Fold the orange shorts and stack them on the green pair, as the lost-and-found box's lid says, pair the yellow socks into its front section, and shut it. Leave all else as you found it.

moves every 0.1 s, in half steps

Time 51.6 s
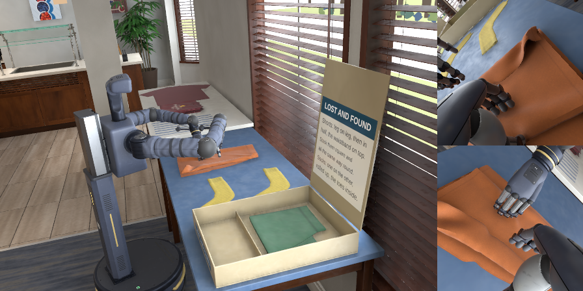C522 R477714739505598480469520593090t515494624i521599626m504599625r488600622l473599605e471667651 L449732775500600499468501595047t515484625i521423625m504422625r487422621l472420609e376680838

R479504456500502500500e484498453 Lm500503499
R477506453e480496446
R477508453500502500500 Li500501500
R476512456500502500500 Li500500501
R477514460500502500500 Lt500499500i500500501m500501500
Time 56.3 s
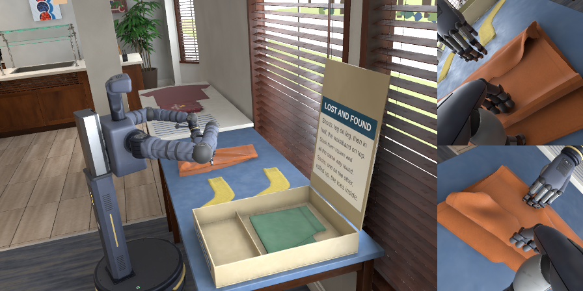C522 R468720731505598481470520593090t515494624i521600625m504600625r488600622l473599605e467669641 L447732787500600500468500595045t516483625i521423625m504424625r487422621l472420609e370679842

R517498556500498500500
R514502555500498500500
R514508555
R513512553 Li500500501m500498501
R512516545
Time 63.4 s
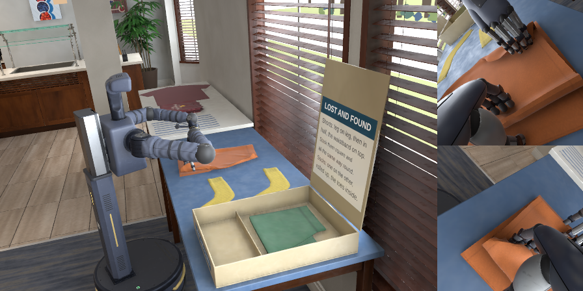C522 R439729732505598481454519587090t515494624i521599626m504599625r488600622l473599605e469672646 L447732787500600500468500595046t515483625i521423626m504423625r487422621l472420609e370679842

R505500471 Li501499499
R505500471
R505502468
R505502468
R505500468
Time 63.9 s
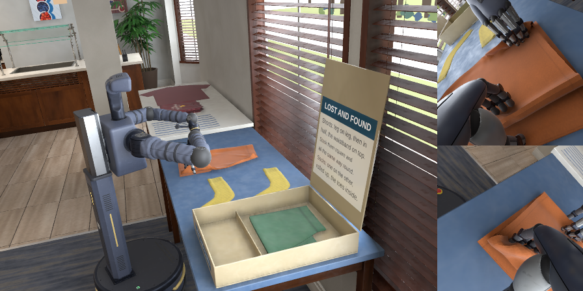C522 R441729724505598481454519587090t515494624i521599626m504600625r488600622l473599605e465672636 L447732787500600500468500595046t515483625i521422625m504423625r487422621l472420609e370679842

R506500465
R506502465498500501500 Li500500501m500500501
R506502465
R507502467
R505502468
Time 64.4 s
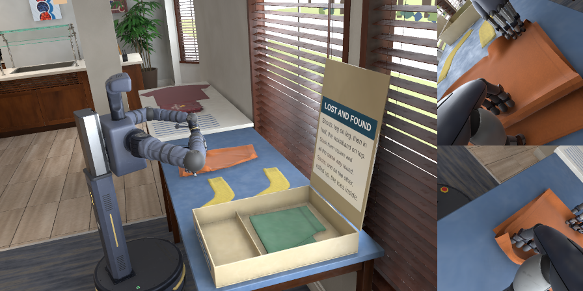C522 R442729714505598481454519587091t515494624i521599626m504600625r488600622l473599605e458671626 L447732787500600500468500595046t515483625i521423626m504423626r487422621l472420609e370679842

R505502468
R505502468m500498501 Lm501500500
R505500471
R504500473m500498500 Li499500500
R504500476
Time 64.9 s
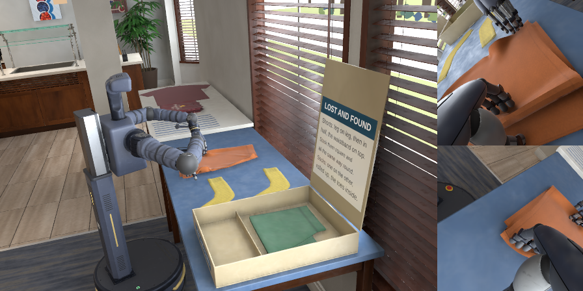C522 R443730706505598481454519587090t515494624i521599626m504598626r488600622l473599605e451670618 L447732787500600500468500595046t515483625i521423626m505423625r487422621l472420609e370679842

R504500476m500501500
R503500479m500501500 Lm499500500
R504502483
hold
R502500499
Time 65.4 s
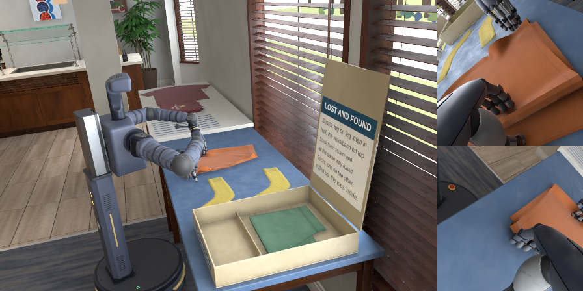C522 R444730702505598481454519587090t515494624i521599626m504599626r488600622l473599605e447670614 L447732787500600500468500595045t515483625i520423625m504423625r487422621l472420609e370679842

Li501500500m500499500
hold
R502496499t500504500i500497500m500496500r500496500l500497502 L500502500t500504500i501496500m500495500r500497500l500496500
R506480498t500512500i500489500m500489500r500488500l500490504 L501488502t500508500i500490500m500490500r500492500l501495500
R511462498m500489500r500488500 L501472502i500489499m500489500
R513454499t500509500i500491500m500495500r500495500l500492503 L502464499i500493499m500494500l501498500
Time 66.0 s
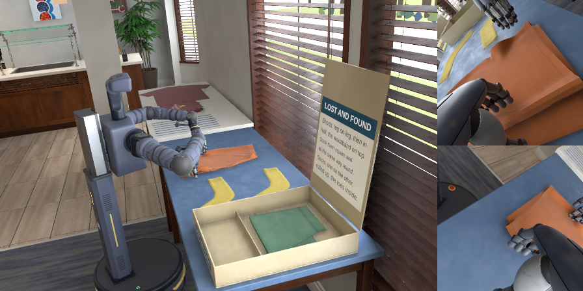C522 R446724702505598481454519587069t515505625i521589626m504589626r488588622l473590609e447669613 L447728787500600500468500595062t515490625i521413625m504413625r487415621l473415609e370678842

R514456500t500503500i500498500m500496500r500496500 L503462498i500499500m501500500l500497500
R517466501502506499500t500503500i500497500m500497500l500498500 L504464500i500502500m500502500
R518480502502512499500t501508500i500498500 L506470501500498500500
R520488506503518501500t500501500i500499500 L506478501500492500500i500501500
R522490508504522500500t500509499i500496499m500496499l500501500 L507484503500486500500
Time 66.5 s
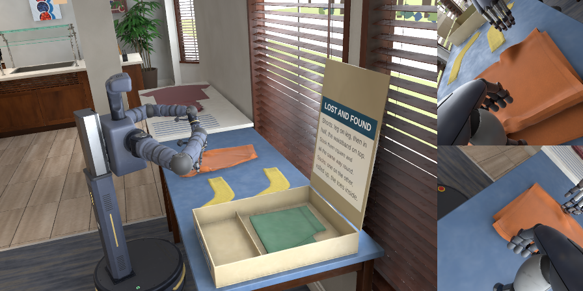C522 R450717702504598482461518590059t515511625i521585626m504586626r488586622l473587609e446668613 L448721787500600500465500594062t515491625i521414625m504414625r487414621l473412609e371674842

R524490508506524498500t500497500i500500499m500499500 L508486505500482500500
R525490510506526498500t500497500 L509486506500480500500
R526490511506528498500m500502500 L510486505500480500500
R528492513506528498500 L513486506500482500500
R530492517506526498500 L514486507500480500500
